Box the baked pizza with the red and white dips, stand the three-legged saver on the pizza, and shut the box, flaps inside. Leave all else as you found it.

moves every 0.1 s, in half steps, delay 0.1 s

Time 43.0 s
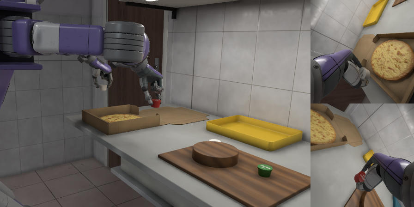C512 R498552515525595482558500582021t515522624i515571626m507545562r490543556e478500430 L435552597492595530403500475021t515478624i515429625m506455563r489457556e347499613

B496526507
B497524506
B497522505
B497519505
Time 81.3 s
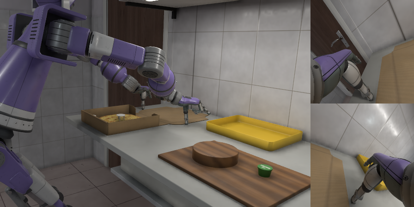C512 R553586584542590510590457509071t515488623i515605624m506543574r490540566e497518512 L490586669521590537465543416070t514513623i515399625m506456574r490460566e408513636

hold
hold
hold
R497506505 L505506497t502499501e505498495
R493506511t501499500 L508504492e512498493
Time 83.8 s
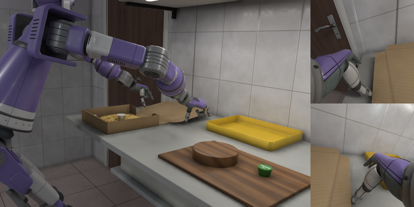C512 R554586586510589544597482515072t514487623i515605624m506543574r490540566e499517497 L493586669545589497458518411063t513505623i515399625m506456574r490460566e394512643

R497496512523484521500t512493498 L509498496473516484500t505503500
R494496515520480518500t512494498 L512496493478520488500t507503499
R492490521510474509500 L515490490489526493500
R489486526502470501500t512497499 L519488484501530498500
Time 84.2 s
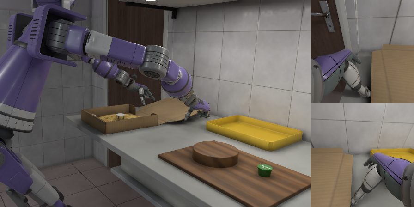C512 R554586588492583556596491527074t515485622i515605624m506543574r490540566e500513498 L494585668551583476447508416062t510505623i515399625m506456574r490460566e394510644

R490484528497468497500 L521486483506532502500t509502500
R493482527495466495500t513499500e496444576 L523486483506534502500
R495480526496468493500t513501500 L521486483507532504500
R488492520493472496500t512503501 L518494480509530506500
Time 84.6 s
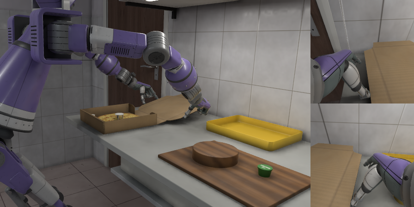C512 R552583592481585550585488551077t516482621i515605624m506543574r490540566e499503512 L497583666543585468427511432064t510506622i515399625m506456574r490460566e403503640

R490494516494482498500t511504501 L512496485505520503500
Rt510505502 L507500489
Rt509505502 L505500491498500499500i500495499
Rt509505502 Li501495498
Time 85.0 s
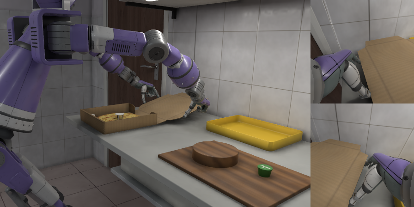C512 R551583593478587544578489561075t517484622i515606624m506543574r490540566e499503515 L498582664536587467419512442064t510506623i515398625m506456574r490460566e407503638

Rt508506502i501500500 Li501495499
Rt508506502
R498498506496496499500t508507502 L505500495501504504500e505504495
R501500504490488497500t508507502 L504502499504512509500e518506488
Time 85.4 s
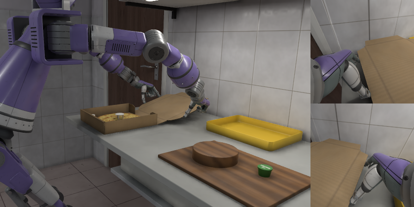C512 R551583593478587544578489562073t517485622i515604624m506543574r490540566e498503516 L498582664536587466419511443067t510506623i515393623m506456574r490460566e407503638

R501498504485490502500t506506502i501502499 L505500497500508515500
R497494505483502510500t503504501 L506494493495498519500t504502501
R494488509489516511500t499502501i502504499 L507490489492486514500t498503501
R489494511498526508500t494497499 L506496487493476504500t497504500i503499500
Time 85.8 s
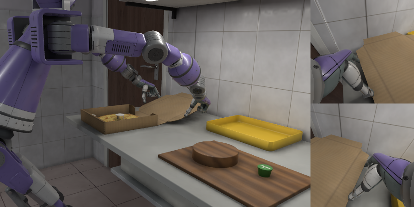C512 R551582593474590534578499562066t523492624i514603625m506543574r490540566e498502519 L499582664525590465418500443070t518509624i514394623m506456574r490460566e411501636

R486498515507530504500t493496499i503505499 L506500485495470495500
R488500515513530499500t494497499i503503499 L509502484497470487500i503500500
R489500511518526496500 L509502482498474483500t499501500i503500501
R485502510522524494500 L507506481500476477500
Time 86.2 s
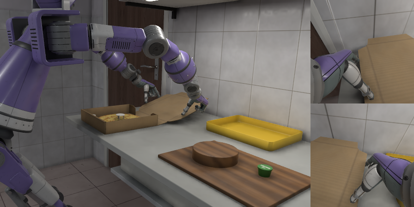C512 R549582596481587545589497545071t516488623i514606624m506543574r490540566e499499515 L500582662538587469431504427072t516512623i514394623m506456574r490460566e408498638

R485504510522522489500i503503500 L505506481502478476500
R484502512520518487500e504562447 L507502483506482477500i504502501e454556519
R488500513514512485500e499562456 L508500488509488482500e464554511
R491500512507508481500i504500501 L508498488513494489500i504504502e478540504
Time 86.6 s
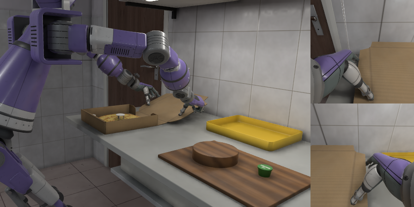C512 R547582597495581559595485529075t515486622i515609622m506543574r490540566e500509505 L501582659556580479446516417074t515513623i515391622m506456574r490460566e399508642

R490500514503504480500i503499501 L510496484517498492500i504504502e487530501
R490500516503500480500t500505502i503497502 L513496483519500493500t500498501i504505503e497526497
R488506522499500481500t500506502i504496502 L515500483517502498500i505506503e503520495
R487510525493498486500t500508503i505495503 L520506480514504504500i506507503e515512490
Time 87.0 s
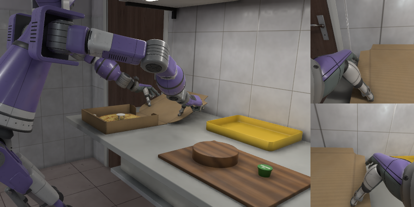C512 R547581598506580560593474525078t515483621i513610622m506543574r490540566e500512503 L502582659560579490450527418077t515515622i513391622m506456574r490460566e398513642

R483516531488494491500i507495503 L525512478511506511500t501495502i507508504e526504486
R484520535483494493500t499511504i509493504 L528516474510508517500i508508504
R484522537481492495500t499511504i511491505 L531520471507508519500t502494502i510509504
R483518541478490496500t498511504i512489506e487498555 L533518470507510519500t502494502i511511505
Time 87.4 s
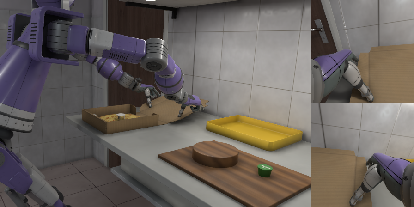C512 R547584600509586551593475527077t516485622i510612620m506543574r490540566e499509512 L504584659551586495448526419075t514513623i510390621m506456574r490460566e404510639

R483512533484490498500t498508502i512488506 L526512474507510514500t501498500i512512505e537492477
Rt500498500i510489505 L513504483t500502499i509509503e515502490
Rt500495498 Lt499503499i505504501
Rt501494498 Li505501500
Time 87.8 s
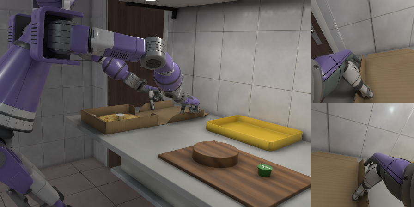C512 R546587604508590543592477532065t515493625i519604625m506543574r490540566e497509516 L507586656544590496444524421066t516510623i519402626m506456574r490460566e409510636

Rt500496499i505495502 Li504498500
Li504496499
R492500508497496503500i502497501 L505500491497504505500i503495499
R489500510491496510500i501498501e497486518 L507498489491504512500i502495498e514486493
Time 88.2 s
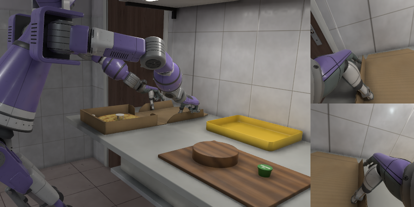C512 R546587604508590543592477532070t515488623i520603625m506543574r490540566e497509517 L507586656544590496443524421069t515512623i520400626m506456574r490460566e409509636

R487500511487496517500i500498501e495478528 L508496488487504517500i502495498e522480489
R486500513484496521500i502498501e490472537 L508496486484504521500i501496499e530474481
R485494517484496523500i501497501e486472544 L512494485484504521500i501498499e535474476
R482496522482494520500e485484541 L518492480488504522500i501500500e534488474
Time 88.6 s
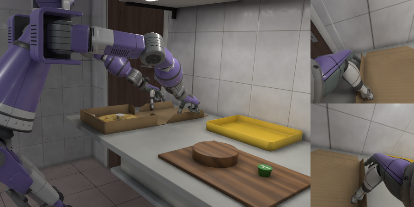C512 R544586605497594534594491533071t515488623i517605624m506543574r490540566e496504523 L508586654532594486441508420073t515512623i517393623m506456574r490460566e414505633

R478496527479492515500e484502537 L520494472492508523500i501501500e530504475
R475500531481490509500e482516537 L523500469496508522500i502502501e531514471
R471510531481492507500i503494502e477524537 L523508467499508518500i503504502e532522465
R474518528482494504500e475528539 L521518468502508517500i505505502e533526463
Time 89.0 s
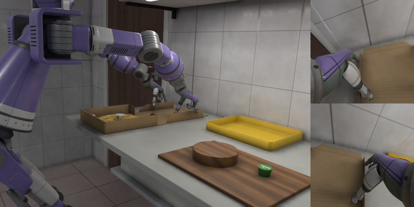C512 R541585609488597522593504536072t515488623i515608623m506543574r490540566e492505531 L511585650517597483440496420073t515512623i513391622m506456574r490460566e421506627

R477524525485494502500i504492503e476530535 L516524473502506515500i505507503e528528464
R479530517489494501500e481530524 L511528476501504511500i505508503e520528472
R478530511i504491504e486524513 L506528479500504506500i505511504e509524482
R484522506i503490504 L502522484i504513504
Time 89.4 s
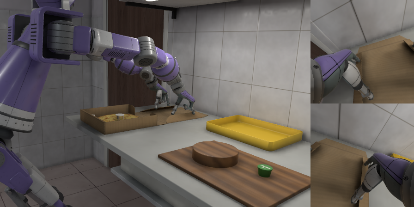C512 R538589612488598513593506537073t515488623i516609622m506543574r490540566e488510536 L513588646509598485439494421073t515512623i515391622m506456574r490460566e425511621

Ri503488504 Li504515505
Ri503488504 L498508491i502514504
Ri502488504 Li501513503
hold
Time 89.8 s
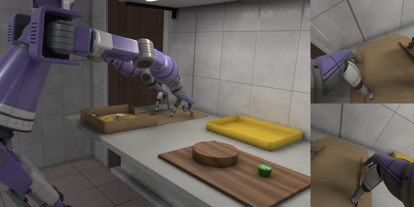C512 R538590613488598513593506537071t515488623i517606624m506543574r490540566e488511537 L513590645509599485438494422070t515512623i518398625m506456574r490460566e425512621

Ri501490503 Li500511502
hold
Ri500490503 Li499510502
hold
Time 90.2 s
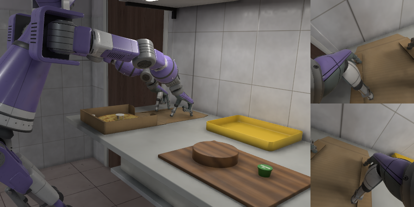C512 R537590613488598513593506537071t515488623i516605624m506543574r490540566e488511537 L514589645509599485438494422069t515512623i517399625m506456574r490460566e425512621

hold
Ri500491502 Li499510502
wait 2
Ri500492502 Li499509502
hold
Ri500491502
Ri500490503
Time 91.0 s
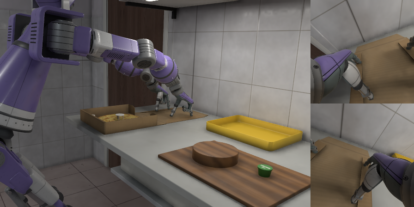C512 R537590613488598513592506538070t515488623i515604624m506543574r490540566e488511537 L514589645509598485437494422069t515512623i516399625m506456574r490460566e425512621

Ri500489503
Ri500487503
hold
Li499509502
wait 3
R498498493 L493498502496500501500
R503486488501500504500i501489503e516496477 L491488510496500499500
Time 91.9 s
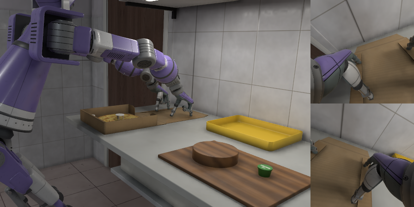C512 R537589613488598513592506538068t515488623i515599625m506543574r490540566e488510536 L513589645509598485437494422068t515512623i515402626m506456574r490460566e425511622

R510480484507500504500 L487480517495498495500
R514482479512502503500i501495501 L482482520494498490500i499503500
R517490474516502502500 L479490525493498486500i499501500
R520496472519502499500i500500499 L478496527495496482500i500499499
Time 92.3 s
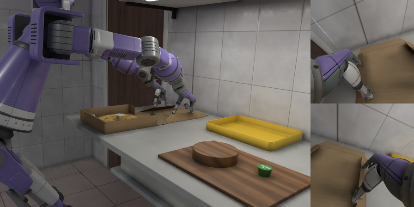C512 R541585609487597522593504537065t515488623i516592627m506543574r490540566e493508527 L510585650517597482438496422066t515512623i514407627m506456574r490460566e418508629

R520496470517504498500i500502499 L478496527498496483500i500498499
R518488472511504497500i500504499 L481488526499498487500i501497499
R511464482507502498500i499509499 L487464517500498494500i501492499
R503442495i499510498e510460480 L494442507i501490498e483458516
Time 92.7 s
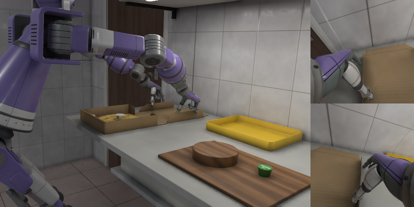C512 R545579604490594531594498535068t515488623i516600625m506543574r490540566e497505518 L507579655527594482440502420069t515512623i515400625m506456574r490460566e411505635

R502440501i499508498 L500440500e492456508
R500456500i500504499 L500454500
R500476500 L500476500
Li500499500
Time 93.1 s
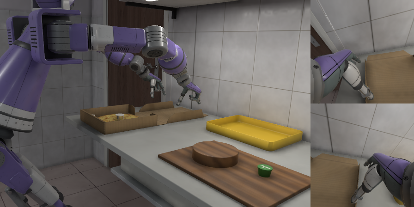C512 R545571604490595531594498535071t515488623i515606624m506543574r490540566e498499516 L507571655527595482440502420072t515512623i515395624m506456574r490460566e409498637

hold
hold
hold
Ri501500500m500500505r500499501
Ri503500500m499503521r500498514 Lt500501500
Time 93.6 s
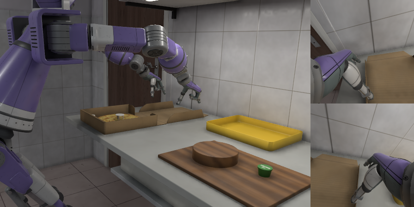C512 R545571604490595531594498535071t515488623i516605624m506543575r490540566e498499516 L507571655527595482440502420072t515512623i515394624m506456574r490460566e409498637

Ri504500500m498524542r499507537
Ri504501500m498555543r497545552
Rm499552526r498561539
Rm500533508r499549514
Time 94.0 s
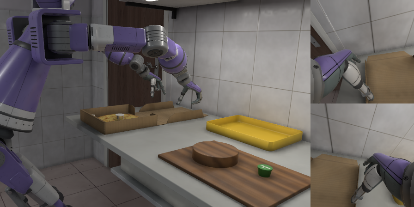C512 R545571604490595531594498535095t515488623i520606624m504590625r488579623e498499516 L507571655527595482440502420073t515513623i515394624m506456574r490460566e409498637

Rm500516500r500525500
Rr500512498
R501500498498498499500t500502501i500493502m500498499r500500499 L499500496t501497501i500503501
R502500492497492497500t500508501i500487501m500490499r500490499 L490500477499504502500t500495501i499505501
